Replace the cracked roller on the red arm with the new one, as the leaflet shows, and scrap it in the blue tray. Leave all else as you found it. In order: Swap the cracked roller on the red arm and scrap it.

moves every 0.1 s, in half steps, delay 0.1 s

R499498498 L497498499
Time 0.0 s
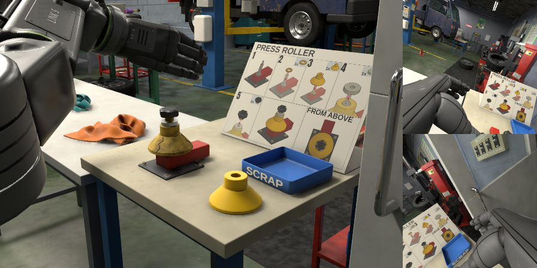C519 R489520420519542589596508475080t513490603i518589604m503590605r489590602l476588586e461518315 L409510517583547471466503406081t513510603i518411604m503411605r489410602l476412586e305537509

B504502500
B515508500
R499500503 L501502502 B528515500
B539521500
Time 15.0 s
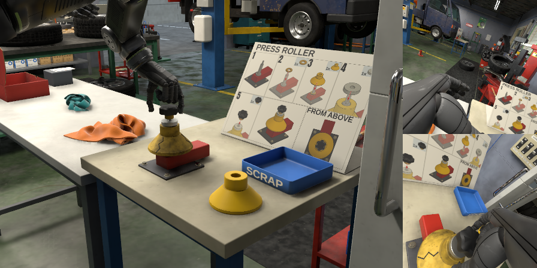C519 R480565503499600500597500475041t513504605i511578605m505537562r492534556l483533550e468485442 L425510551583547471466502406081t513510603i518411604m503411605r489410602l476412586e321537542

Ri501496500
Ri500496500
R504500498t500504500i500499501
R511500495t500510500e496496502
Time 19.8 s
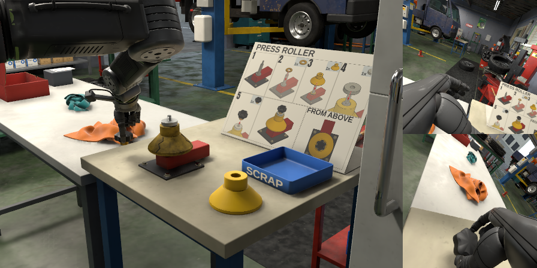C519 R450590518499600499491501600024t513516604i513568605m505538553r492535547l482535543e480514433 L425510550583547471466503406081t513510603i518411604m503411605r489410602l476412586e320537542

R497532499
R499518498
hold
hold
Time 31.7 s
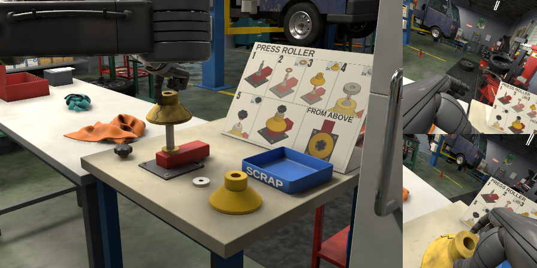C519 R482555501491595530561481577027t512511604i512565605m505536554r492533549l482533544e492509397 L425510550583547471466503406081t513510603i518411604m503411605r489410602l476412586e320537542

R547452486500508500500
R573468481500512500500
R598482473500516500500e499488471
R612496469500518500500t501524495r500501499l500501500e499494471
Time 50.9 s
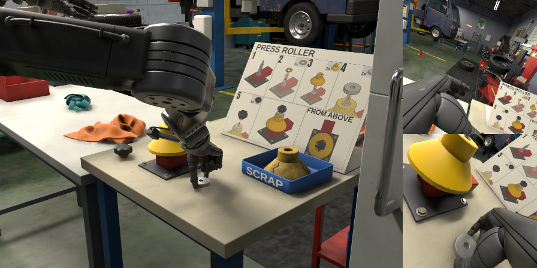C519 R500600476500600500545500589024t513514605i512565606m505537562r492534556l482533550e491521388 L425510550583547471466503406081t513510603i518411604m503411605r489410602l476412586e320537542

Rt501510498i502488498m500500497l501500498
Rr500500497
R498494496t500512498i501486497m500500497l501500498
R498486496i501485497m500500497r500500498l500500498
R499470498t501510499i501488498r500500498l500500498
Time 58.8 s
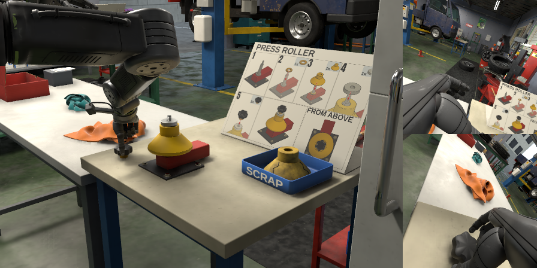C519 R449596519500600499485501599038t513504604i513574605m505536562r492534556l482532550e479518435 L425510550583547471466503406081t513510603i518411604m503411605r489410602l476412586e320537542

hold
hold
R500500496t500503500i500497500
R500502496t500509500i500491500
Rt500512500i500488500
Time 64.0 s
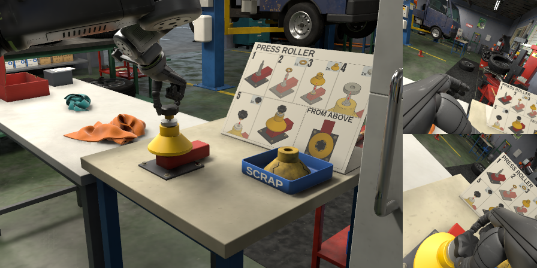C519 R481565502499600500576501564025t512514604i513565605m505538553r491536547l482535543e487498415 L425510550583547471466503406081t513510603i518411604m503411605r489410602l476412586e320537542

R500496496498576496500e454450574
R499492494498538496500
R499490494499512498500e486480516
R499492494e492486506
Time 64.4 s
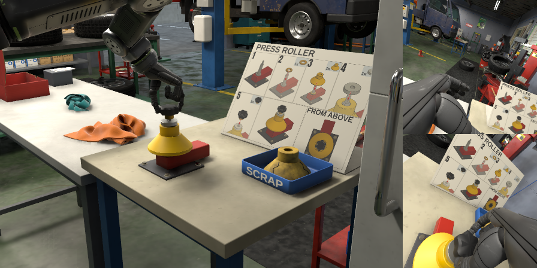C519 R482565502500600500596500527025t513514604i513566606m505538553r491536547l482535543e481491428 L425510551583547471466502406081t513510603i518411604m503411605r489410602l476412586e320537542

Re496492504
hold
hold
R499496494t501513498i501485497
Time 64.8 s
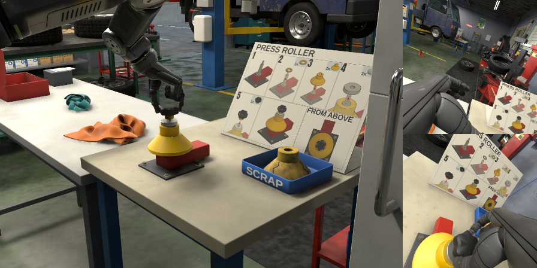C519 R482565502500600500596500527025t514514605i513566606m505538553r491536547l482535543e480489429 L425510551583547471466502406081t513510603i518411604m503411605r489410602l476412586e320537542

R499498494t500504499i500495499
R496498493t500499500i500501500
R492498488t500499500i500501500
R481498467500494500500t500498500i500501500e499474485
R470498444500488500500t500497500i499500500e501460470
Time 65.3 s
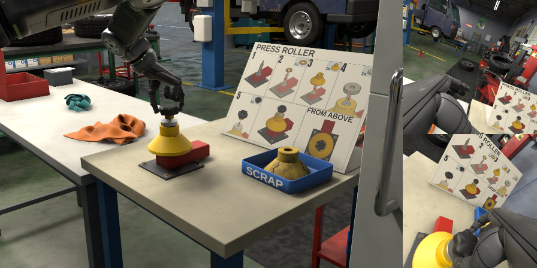C519 R481565501500600500596500527029t514512605i514570606m505538553r491536547l482535543e480489429 L425510550583547471466503406081t513510603i518411604m503411605r489410602l476412586e320537542

R453498441500482500500t499494500i499500500m500500501r500499501l500500501e500464473
R439498459499480503500t499492500i500499500m500499505r500498503l500499503e498480487
R435498495499480503500i501497501m500500505r500499505
R442498527498480501500t499496500i503495501m500500505r500499503l501498503
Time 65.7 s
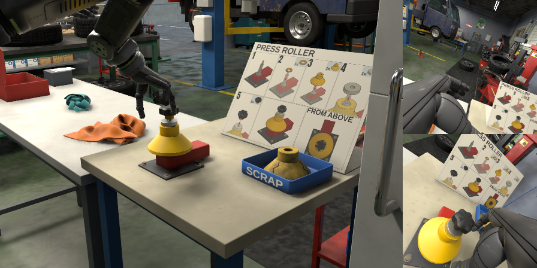C519 R474565492500600500593500536040t514506605i510579604m505537556r491534549l482534545e480483424 L425510550583547471465503406081t513510603i518411604m503411605r489410602l476412586e320537542

R467500555500478500500t499499500m500500505l501499503e491518531
R500502563498478501500i504502500r500500502l501499502e497524521
R535502543500478500500i503506500
R556502510501478502500i501507500m500500501r500500502l500500502
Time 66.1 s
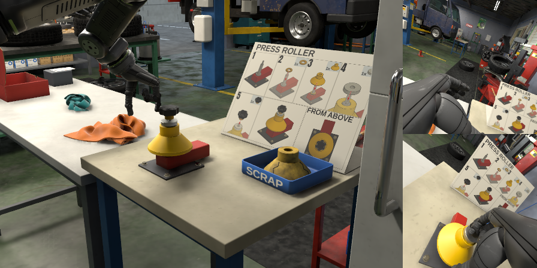C519 R469565501500600499588500547038t513504605i514572606m505537561r491534553l482533548e478485429 L424510551583547471466502406081t513510603i518411604m503411605r489410602l476412586e320537542

R560498472503480501500i499503500r500500502
R549498446500482500500i499504499
R528500430500482500500i496499499r500500501
R498498429500482500500i495491501r500500501e519488439
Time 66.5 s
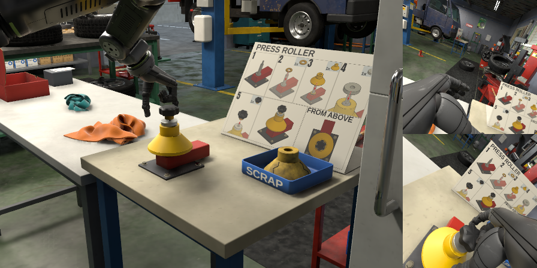C519 R478565498500600500582500558045t513504605i518586604m505537562r491534555l482533550e483486421 L425510551583547471466502406081t513510603i518411604m503411605r489410602l476412586e320537542

R465498448500480500500i496486502e507488465
R444496477500480500500i498484502e498492496
R442498513500480500500i501486502e491498522
R454500543500480500500i502491501
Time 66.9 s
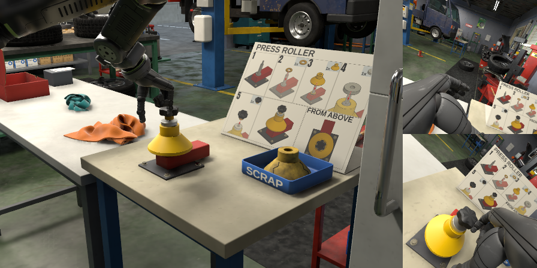C519 R473565489500600501575500566039t513504605i510573605m505537562r491534555l482533550e485485413 L425510549583547471465503406081t513510603i518411604m503411605r489410602l476412586e320537542

R488502555498480501500i502498500
R518502549498478501500i502502500
R547500523500480500500i501506500
R563500495502480499500i500509500
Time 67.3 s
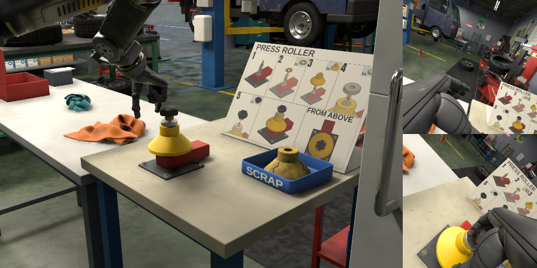C519 R471565499500600499566501575034t512504605i514565605m505537562r491534555l482533550e483485419 L424510551583547471466502406081t513510603i518411604m503411605r489410602l476412586e320537542

R565502465502482499500i498511500e519500444
R558502442500484500500i496511499e522506428
R529502429500484500500i493499500
R489500434500482500500i495489502
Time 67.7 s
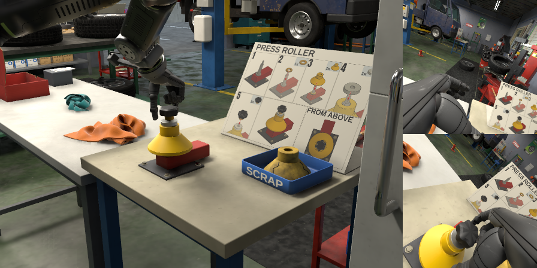C519 R481566495500600500556500583046t512504605i515589603m505537562r491534555l482533550e486486411 L425510551583547471466502406081t513510603i518411604m503411605r489410602l476412586e320537542

R453498461500482500500i497485502
R436498492500480500500i500485502
R442498527500480500500i502489501
R465502551498478501500
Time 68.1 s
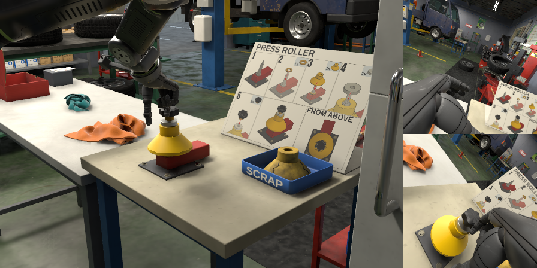C519 R475565488500600501547499588037t513504605i511571605m505537562r491534555l482533550e488487403 L425509549583547471465503406081t513510603i518411604m503411605r489410602l476412586e321537542

R503502555498480501500i501500501
R534502541500480500500i501504501
R561502514500480500500i501507500e505510493
R574502487500482500500i499511500e512516467
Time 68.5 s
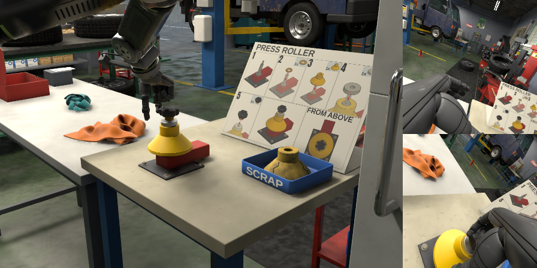C519 R474565497500600500534500594034t512504605i515564606m505537562r491534555l482533550e486487410 L424510551583547471466503406081t513510603i518411604m503411605r489410602l476412586e320537542

R572502460500484500500i496510499e518524442
R552502438502484499500i493498499e517522427
R507500434502484499500i495490501e512516434
R468498445500482500500i498487502
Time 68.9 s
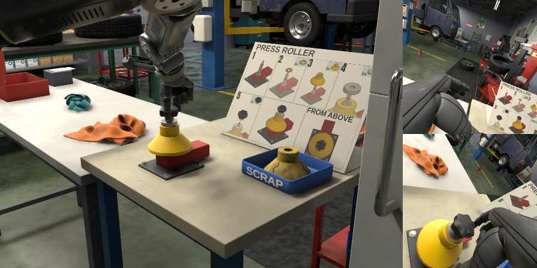C519 R485566492500600500524500597045t513504605i511585603m505537562r491534555l482533550e489490402 L426510551583548471465502406081t513510603i518411604m503411605r489410602l476412586e320537542

R443498475500480500500i501487502
R434500506498478501500i502490501
R452502538498478501500i502498500
R480502555498480501500i502502500
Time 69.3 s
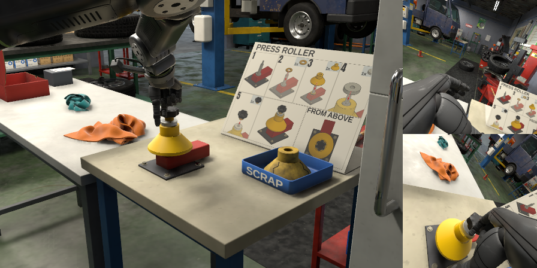C519 R477566488500600500513500599036t513504605i511568605m505537562r491534555l482533550e489491397 L425510549583547471466503406081t513510603i518411604m503411605r489410602l476412586e320537542

R519502555500480500500i501505500
R545502549500482500500i500509500
R545500531502488499500i498511500e497508526
Ri497508500e499504512
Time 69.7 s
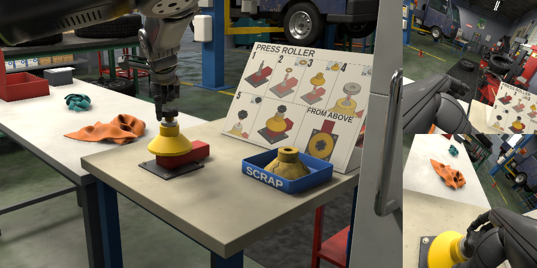C519 R478566498500600499500501600039t512504605i516574606m505537562r491534555l482533550e489492406 L424510551583547471466503406081t513510603i518411604m503411605r489410602l476412586e320537542

R513500500i497503500
Ri498500500
Ri499498500
Ri501497500
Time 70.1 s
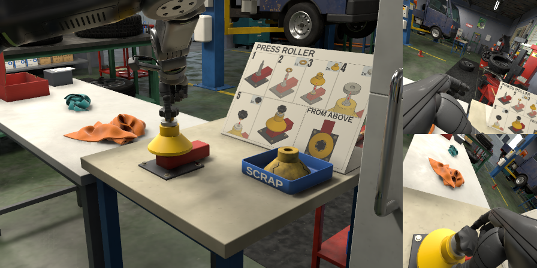C519 R482566499500600500499500600041t513504605i512578605m505537562r491534555l482533550e489493407 L425510550583547471466503406081t513510603i518411604m503411605r489410602l476412586e320537542

hold
R512498487
R532498470i500498500
R538498452i500497500
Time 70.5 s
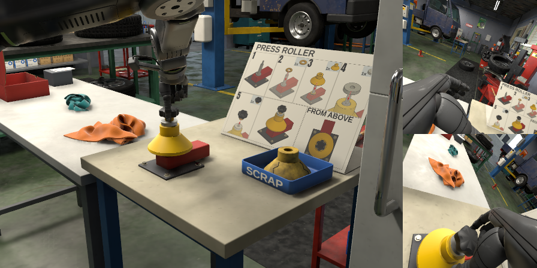C519 R483566498500600500499500600041t513504605i513578605m505537562r491534555l482533550e489493407 L425510551583547471466502406081t513510603i518411604m503411605r489410602l476412586e320537542

R529500436
R516500438i500489501
R512498452i503486502
R508498494i503488502e500502504
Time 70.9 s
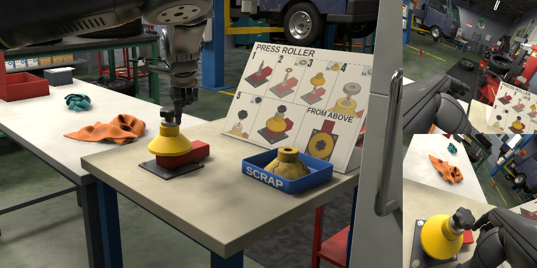C519 R488566489500600500500500600040t513504605i511576605m505537562r491534555l482533550e490494397 L425510550583547471465503406081t513510603i518411604m503411605r489410602l476412586e320537542

R506498544i501499501
R488500573i500504500
R456500573
R443500551i500504500
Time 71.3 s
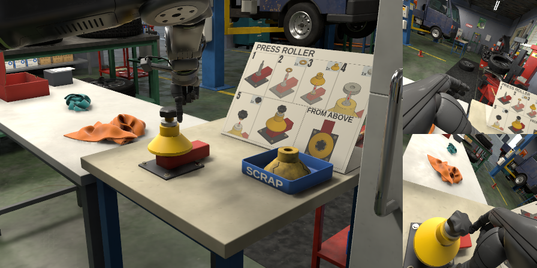C519 R488566496500600500499500600038t512504605i512573606m505537562r491534555l482533550e490495402 L425510550583547471466503406081t513510603i518411604m503411605r489410602l476412586e320537542

R458496523i500502500e489484537
R479496504
hold
hold
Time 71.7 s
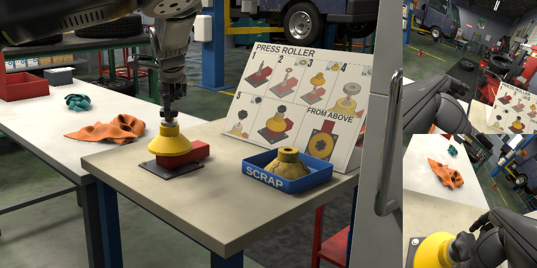C519 R481566501500600500499500600040t513504605i513576606m505537562r491534555l482533550e488492410 L424510550583547471466503406081t513510603i518411604m503411605r489410602l476412586e320537542

hold
hold
R498500496500516500500t500502500i500499500e500504504
R498502496500532500500t500508500i500493500
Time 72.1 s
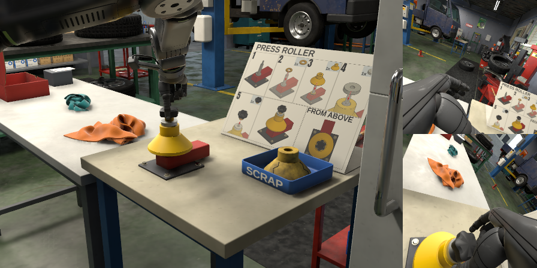C519 R481566501500600500500500600040t513504605i513576606m505537562r491534555l482533550e488492410 L425510550583547471466503406081t513510603i518411604m503411605r489410602l476412586e320537542

R499502498500550500500t500511500i500489500e496498511
R499500498500558500500t500510500i500489500
R499498498500564500500t500509500
R499498498502562499500t501504499i501493499
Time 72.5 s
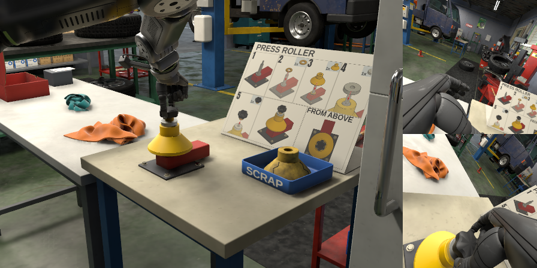C519 R481567501499600499529501596026t512513605i513567606m505537562r491534555l482533550e487492411 L425510550583547471466503406081t513510603i518411604m503411605r489410602l476412586e320537542

R501498497502544499500t502515497i502482496m500500497r500500498l501500498
R501498497502526499500t503526493i503472492
R500498496500530500500t503527493r500500497
R498498496500548500500t504530491i503470491m500500497l501500498e489496532
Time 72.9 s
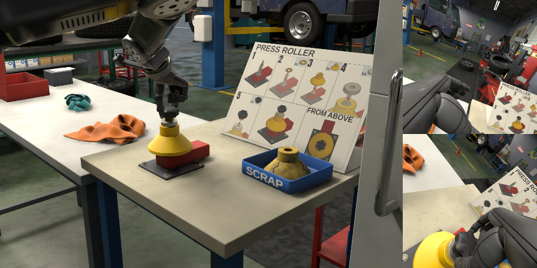C519 R482567502500600500553500585024t512514604i513565605m505537559r492534554l482533548e487493413 L425510551583547471466503406081t513510603i518411604m503411605r489410602l476412586e320537542

R498498496500562500500r500500498
R498498496499568498500i503469490m500500497r500500498l500500498
R498498496499568498500m500500497r500500498l500500498e478496554
R498498496500568500500e472488556
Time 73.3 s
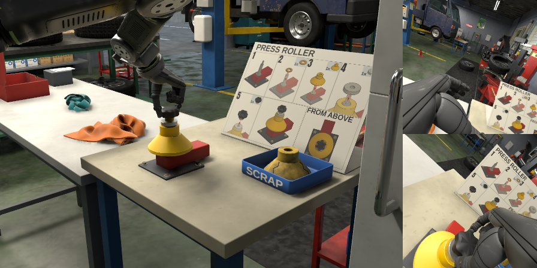C519 R482567501500600500580500559023t512515604i515566605m505537556r492534551l482533546e485493419 L425510550583547471466503406081t513510603i518411604m503411605r489410602l476412586e320537542

R498498496500570500500m500500498r500500498l500501498e467484559
R498498496500570500500e462480562
R498498496497568499500e451470567
R498498496497568499500t505529491m500501499r500501499l500501499e447470564
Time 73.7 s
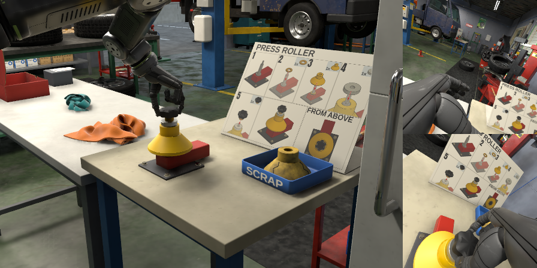C519 R482567502500600500598500520023t512515604i515566605m505537554r492534549l482534544e480490429 L425510551583547471466503406081t513510603i518411604m503411605r489410602l476412586e320537542

R498498496500568500500e443474564
R498498496500570500500e446486558
R499496494500570500500t508529491r500501499l500501499e451496554
R499496494500568500500e450498552
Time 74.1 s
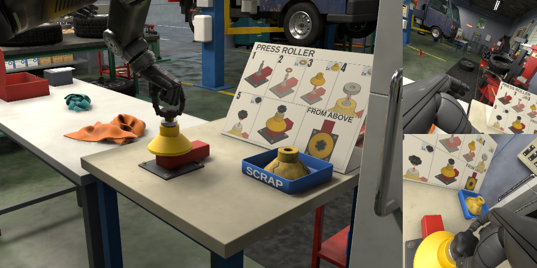C519 R482567502500600500598500478024t509515604i516566606m505538553r492534548l482535543e470485440 L425510551583547471466503406081t513510603i518411604m503411605r489410602l476412586e320537542

R497496495500554500500e454496543
R497496495500538500500t511530491r500501499e463498534
R499498494500486500500e512506492
R499498494t515530490
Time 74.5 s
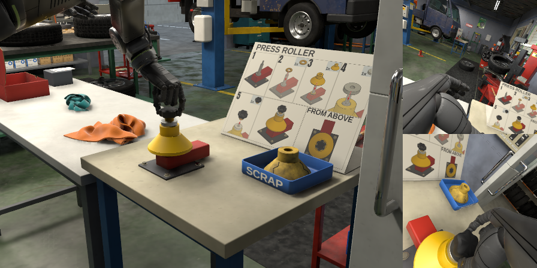C519 R482567502500600500587500451023t507516604i518565606m505538553r492536547l482535543e463484447 L425510551583547471466502406081t513510603i518411604m503411605r489410602l476412586e320537542

hold
hold
hold
R501498497500512500500e491504509
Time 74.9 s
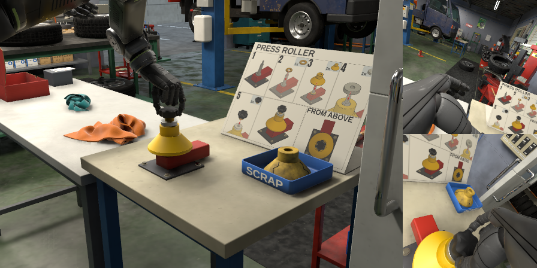C519 R482567501500600500593500462024t511515604i517565606m505538553r492536547l482535542e466484445 L425510550583547471466503406081t513510603i518411604m503411605r489410602l476412586e320537542

R500496496500526500500t512530490e477500521
R500496496500546500500e456498538
R500496496500554500500t514531490e445498546
R498496496500544500500
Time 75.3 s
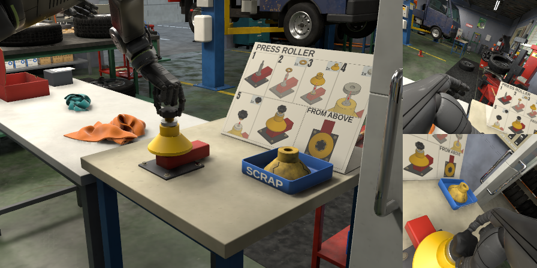C519 R482567502500600500585500447024t510515604i518565606m505538553r492536547l482535542e462484448 L425510551583547471466503406081t513510603i518411604m503411605r489410602l476412586e320537542

Rt516531489
Rt518531489i498469489
hold
hold
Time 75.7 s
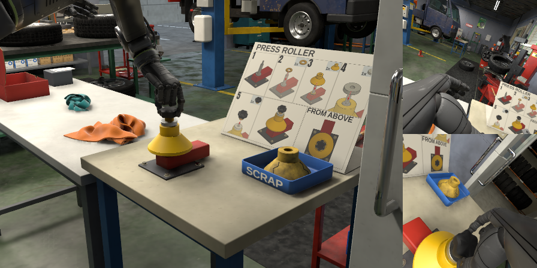C519 R482567502500600500577500436024t509514604i514565605m505538553r492536547l482535542e457484452 L425510550583547471466503406081t513510603i518411604m503411605r489410602l476412586e320537542

R497498495t513525494i502478495
Rt505509499i500492499
Rt499500500i500501500
R498496496t500499500i499501500
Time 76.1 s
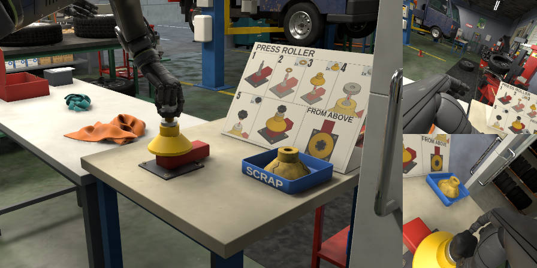C519 R482567501500600500577500436026t509513604i515566606m505538553r492536547l482535542e457484452 L425510550583547471466503406081t513510603i518411604m503411605r489410602l476412586e320537542

R498492496t501498500i499501500e491498504
R498484496t501498500i499502500e492492502
R499472498t502494500i500505500m500500501r500499501l500499501e487484502
R501462497500498500500t502490500i499512500m500499504e487476497
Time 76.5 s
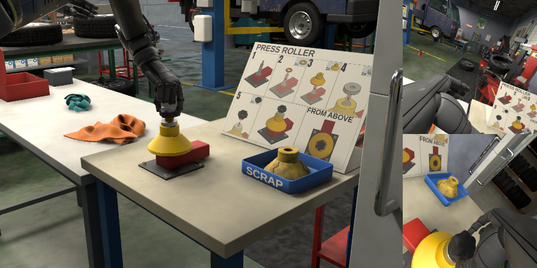C519 R482565501500600500576500435030t509511604i514569606m505538553r492536547l482535542e456483452 L425510550583547471466503406081t513510603i518411604m503411605r489410602l476412586e320537542

R500458496503488496500t502487500i499515500m500498506r500499505l501498504e496466487
R498458492506476495500t502489500i499511499m500499506r500499504l500499503e509462473
R496460491507466492500t502493500i500503500m500500505l501499505e519460462
R495462489509462491500r500499504e523462457
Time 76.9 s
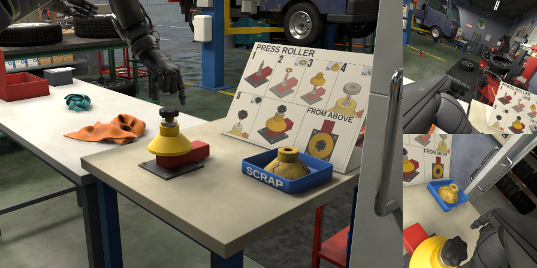C519 R482558501502600502582500442051t511497604i513584605m505536560r492534551l482533546e456477449 L425510551583547471466503406081t513510603i518411604m503411605r489410602l476412586e320537542

R493464486509460491500i500499500l500500503e526464453
R490466485510460493500m500500501r500500503e528466448
R488464481512460492500l500500501e521464447
R487464478511460490500
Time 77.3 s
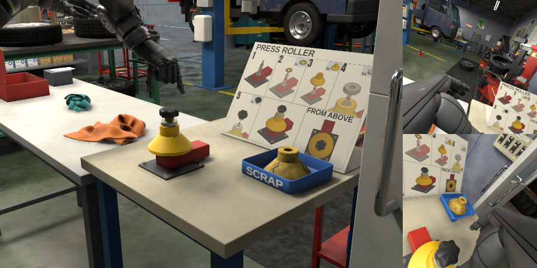C519 R481552499506599509593497464051t512495604i513580606m505536562r492534555l482533550e460469441 L425510550583547471465503406081t513510603i518411604m503411605r489410602l476412586e320537542

R485466474509460491500t500501500
R483468470509460491500e516468443
R482468469509460491500e529478436
R482470464509460491500e538488429
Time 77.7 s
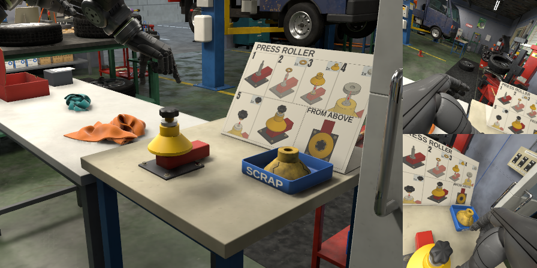C519 R478546495509598517599493488050t513496605i513580607m505536562r492534555l482533550e462462431 L425510550583547471465503406081t513510603i518411604m503411605r489410602l476412586e320537542

R481470462509460491500e539494427
R479470462510460493500
R478472464508464494500
R479476468508470494500
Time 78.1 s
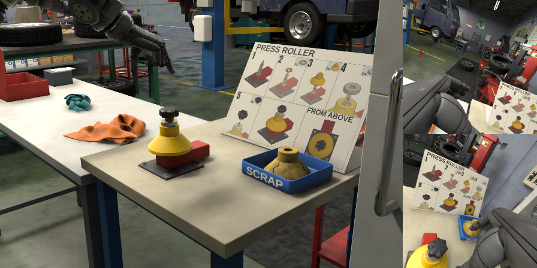C519 R475540490509596525598487513049t513496604i513580607m505536562r492534555l482533550e468460418 L425510550583547471465503406081t513510603i518411604m503411605r489410602l476412586e320537542

R486486476504482496500
hold
R500498496500498500500
R501500497
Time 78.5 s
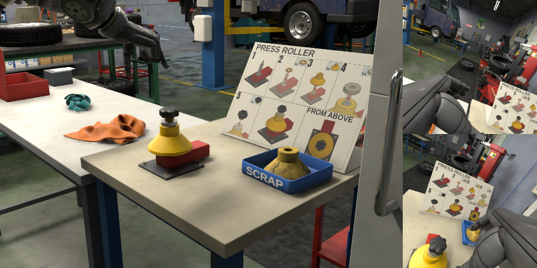C519 R472538486509595529596484523049t513496604i513580607m505536562r492534555l482533550e470458410 L425510550583547471466503406081t513510603i518411604m503411605r489410602l476412586e320537542

hold
hold
hold
hold
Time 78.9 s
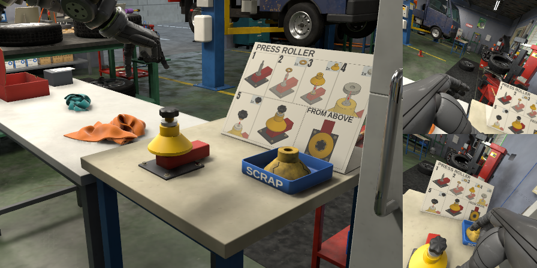C519 R472538486509595529596484523049t513496604i513580607m505536562r492534555l482533550e470458410 L425510550583547471466503406081t513510603i518411604m503411605r489410602l476412586e320537542

hold
hold
hold
hold
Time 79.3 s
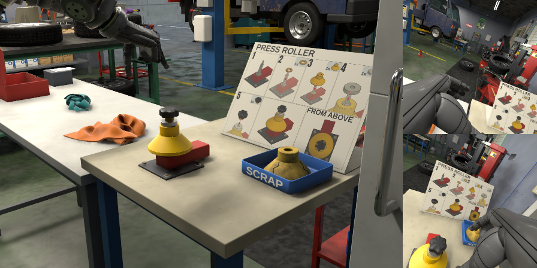C519 R472538486509595528596484523049t513496604i513580607m505536562r492534555l482533550e470458410 L425510550583547471466503406081t513510603i518411604m503411605r489410602l476412586e320537542

done
